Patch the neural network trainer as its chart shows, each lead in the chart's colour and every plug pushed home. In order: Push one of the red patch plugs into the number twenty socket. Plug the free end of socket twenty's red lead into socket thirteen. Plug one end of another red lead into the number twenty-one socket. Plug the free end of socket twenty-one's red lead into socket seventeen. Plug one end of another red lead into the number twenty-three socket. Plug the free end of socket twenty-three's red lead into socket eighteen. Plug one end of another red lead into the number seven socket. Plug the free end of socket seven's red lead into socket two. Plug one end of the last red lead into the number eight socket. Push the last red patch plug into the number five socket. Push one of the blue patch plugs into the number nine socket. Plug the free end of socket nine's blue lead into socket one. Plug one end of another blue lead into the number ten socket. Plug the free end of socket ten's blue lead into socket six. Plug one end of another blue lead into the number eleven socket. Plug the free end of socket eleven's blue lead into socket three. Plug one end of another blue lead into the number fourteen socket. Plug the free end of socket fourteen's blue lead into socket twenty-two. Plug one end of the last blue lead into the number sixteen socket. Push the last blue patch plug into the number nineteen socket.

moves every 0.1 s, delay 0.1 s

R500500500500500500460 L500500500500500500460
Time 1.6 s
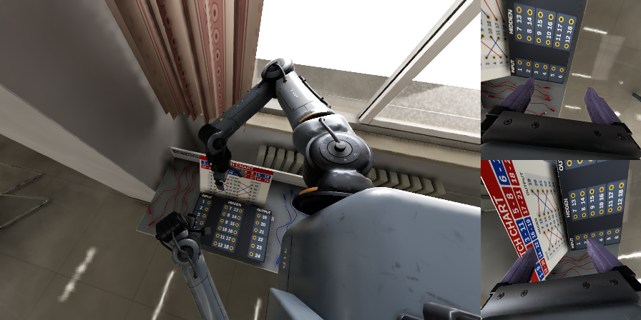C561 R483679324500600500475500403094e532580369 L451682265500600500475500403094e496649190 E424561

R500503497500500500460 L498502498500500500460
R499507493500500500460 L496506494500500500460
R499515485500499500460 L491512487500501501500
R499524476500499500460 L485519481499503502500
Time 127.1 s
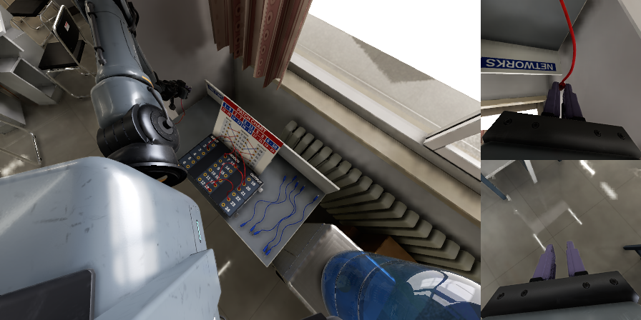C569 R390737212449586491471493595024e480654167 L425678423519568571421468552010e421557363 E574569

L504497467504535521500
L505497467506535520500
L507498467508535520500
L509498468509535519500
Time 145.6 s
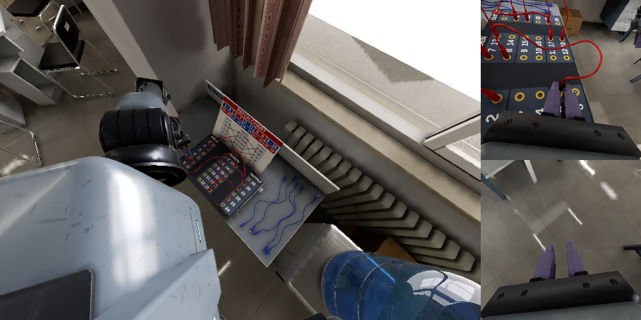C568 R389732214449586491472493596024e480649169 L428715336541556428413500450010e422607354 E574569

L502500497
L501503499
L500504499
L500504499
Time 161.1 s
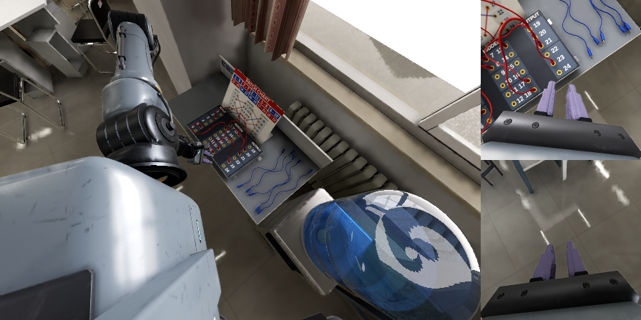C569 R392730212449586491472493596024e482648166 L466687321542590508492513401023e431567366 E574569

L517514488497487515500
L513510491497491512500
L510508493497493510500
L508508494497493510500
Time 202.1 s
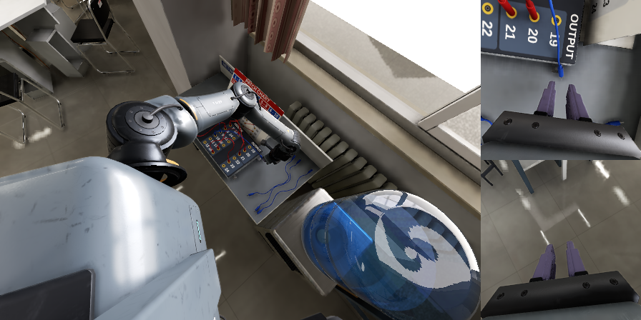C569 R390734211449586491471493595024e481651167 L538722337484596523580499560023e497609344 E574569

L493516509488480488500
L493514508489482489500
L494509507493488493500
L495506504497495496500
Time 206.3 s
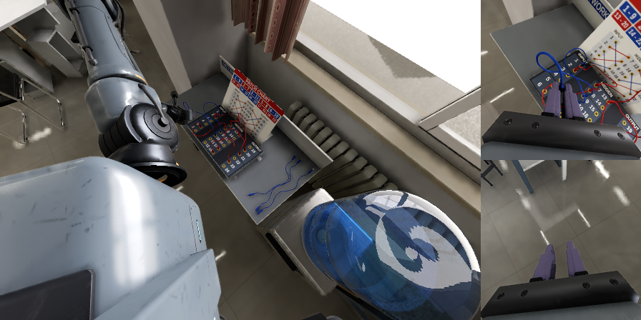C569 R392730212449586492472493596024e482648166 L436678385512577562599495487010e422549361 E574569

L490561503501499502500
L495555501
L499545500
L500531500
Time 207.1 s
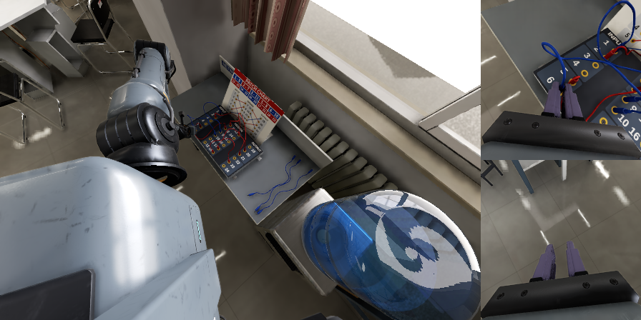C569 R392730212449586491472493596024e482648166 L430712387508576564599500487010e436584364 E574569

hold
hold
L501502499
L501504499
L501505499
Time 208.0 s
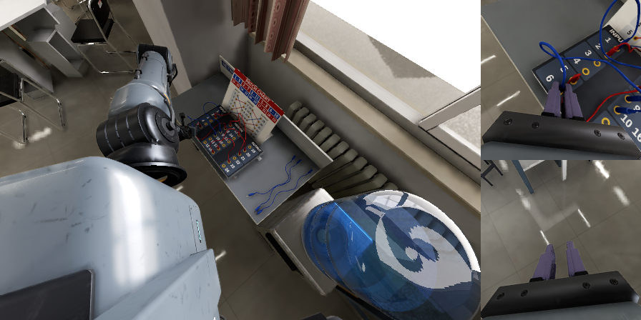C569 R392730212449586491472493596024e482648166 L431715387509576564599500487010e437587364 E574569

L500504500
hold
hold
L501507498499500500500
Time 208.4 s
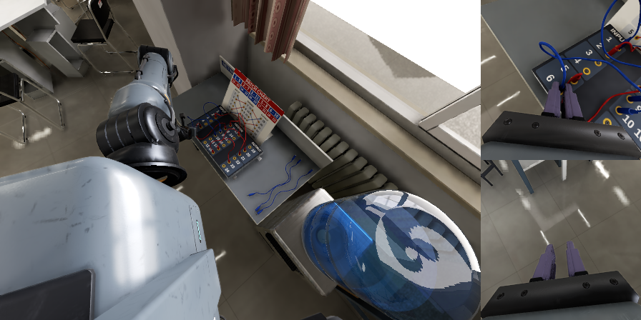C569 R392730212449586492472493596024e482648166 L431716387509576564599500487010e437588364 E574569

L501513497
L501515495498500500500
L502516494496500501500
L502517494
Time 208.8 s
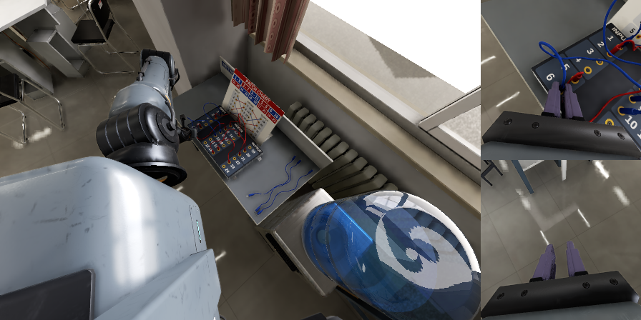C569 R392731213449586492472493596024e482648166 L431718387508576565599500487010e438590363 E574569

hold
hold
L501507496498501500500
L501501499499501500514
L501500500
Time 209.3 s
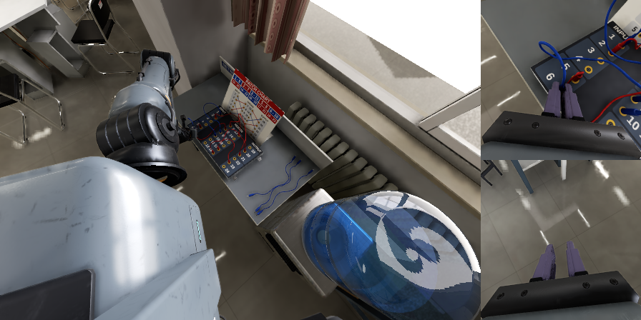C569 R392731213449586492472493596024e482648166 L431718387508576564599500487010e438590363 E574569

hold
hold
hold
hold
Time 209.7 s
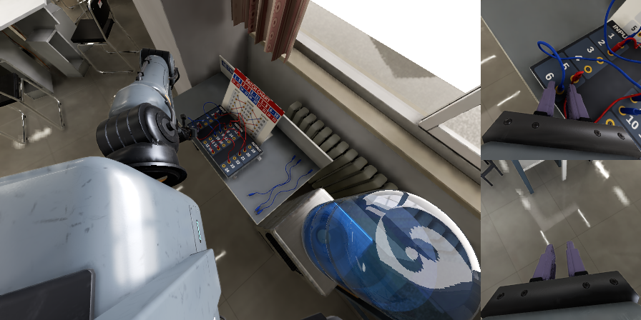C569 R392730212449586492472493596024e482648166 L431718387508577564599500487024e437589363 E574569

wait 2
L499495496
L499489492499500500500
L498480487495500500500
L498470484492500501500
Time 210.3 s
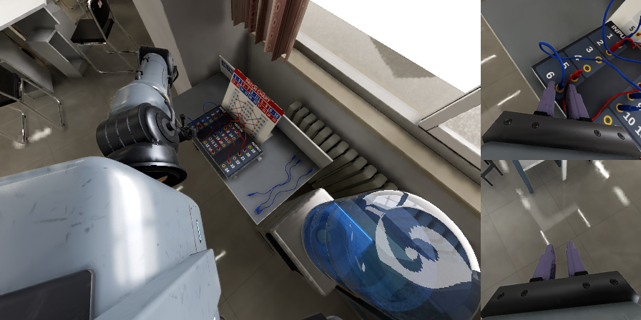C569 R392730212449586491472493596024e482648166 L431716385508577563599500487024e437587364 E574569

L497458484489500501500
L498449484487500501500
L500444487490498500500
L506444489494496497500e479434486
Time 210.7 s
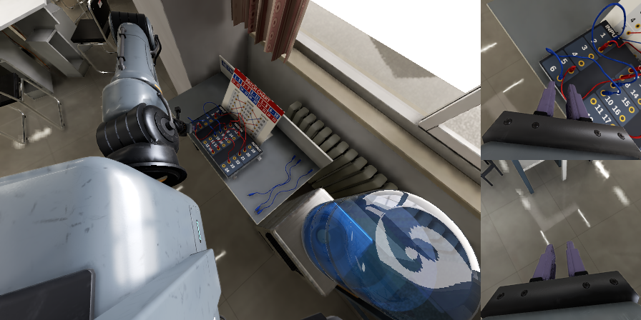C569 R392730212449586492472493596024e482648166 L429698378507586551599500487024e430564366 E574569

L522450489495493494500e482443482
L537459489496489491500
L549471489495485489500
L555482488494482487500
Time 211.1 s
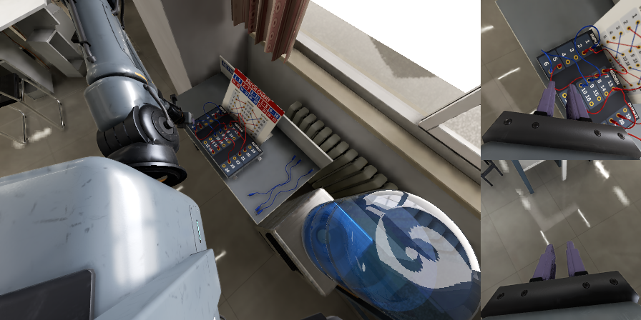C569 R392731212449586492472493596024e482648166 L438676373509589545600491498024e423539359 E574569

L557490489493479486500
L556496490493477485500
L556499490492477485500
L556501490492477486500
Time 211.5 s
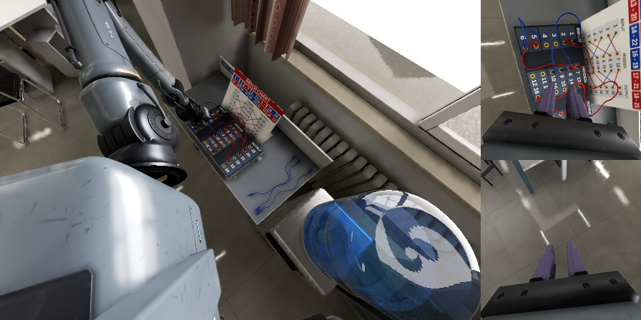C569 R392730212449586492472493596024e482648166 L463671368515591539591472530024e421537358 E574569

L556503490492476487500
L555504490492475487500
L555505490492474487500
L556507490491474488500
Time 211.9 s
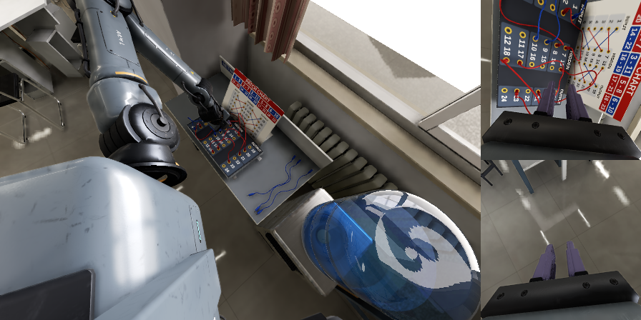C569 R392730212449586492472493596024e482648166 L488671363521592534567461564024e426550363 E574569

L556509491491474488500
L557510490492474488500
L556511490492474489500
L557512491492474489500
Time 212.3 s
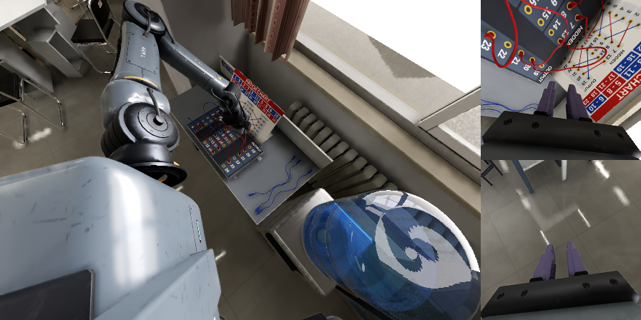C569 R392730212449586492472493596024e482648166 L513675358525592531529463588024e440568368 E574569

L557514491492473489500e545537497
L556516490493472489500e547534494
L556518490493472489500
L554521491493473490500
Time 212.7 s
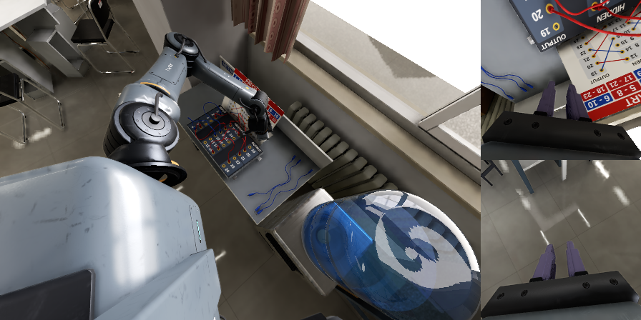C569 R392731212449586492472493596024e482648166 L538681354528591531484473595024e459585367 E574569

L552525491493474490500
L550529490494475490500
L547533490495477491500
L545536490496481492500
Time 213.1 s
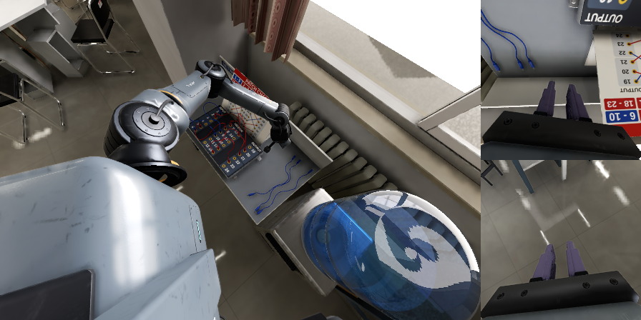C569 R390734211449586491471493595024e481651167 L556694352528590532448486584024e475604358 E574569

L542538492497486493500e536525468
L538539493498489495500e536520466
L531534494499493497500
L522528495500497498500
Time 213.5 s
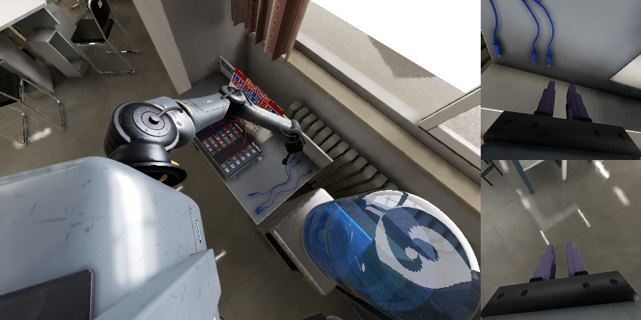C569 R392730212449586492472493596024e482648166 L581709345529590534426498567024e495611343 E574569

L513520498
L507512500
L503505501
hold
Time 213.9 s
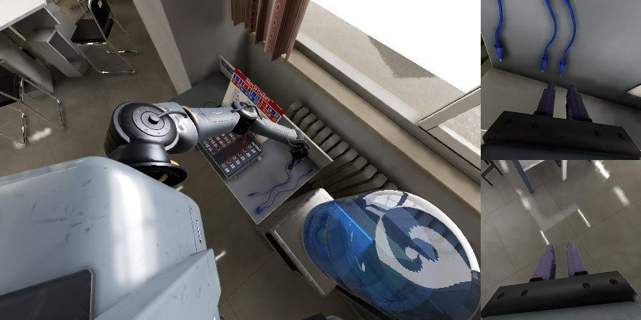C569 R392730212449586491472493596024e482648166 L587718343529589535424500565024e503616333 E574569

hold
hold
hold
L500505499501500499500
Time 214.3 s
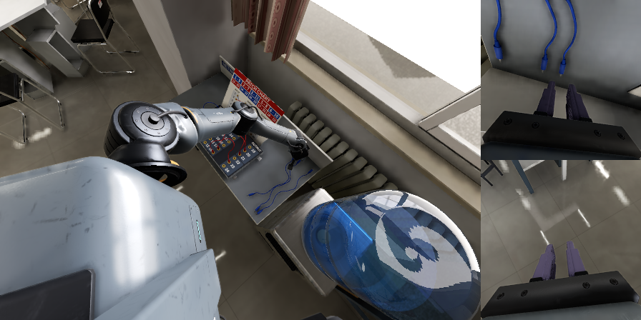C569 R392730212449586491472493596024e482648166 L588719343529589535424500565024e503616332 E574569

L499510498502499498500
L498514496503499497500
L498517497504499496500
L498517497505499496500
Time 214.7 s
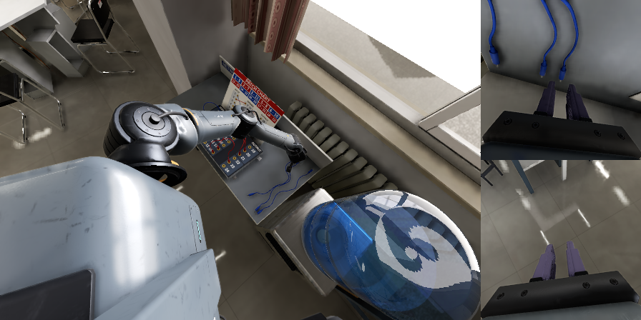C569 R392730212449586491472493596024e482648166 L587724342532587538423500564024e502618330 E574569

L499515497504499497500
L499512498503499498500
L500508500
L500505500
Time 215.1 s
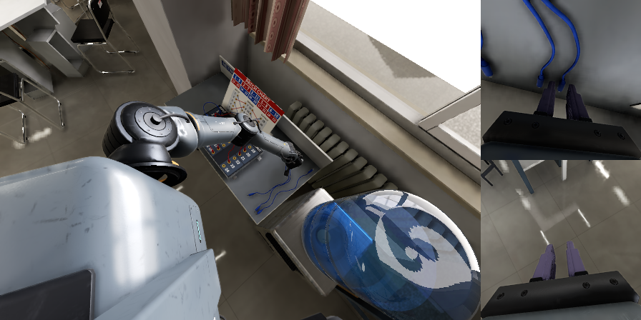C569 R392730212449586491472493596024e482648166 L587729341535583543422500563024e503622325 E574569

L500504501
L500503500
hold
hold
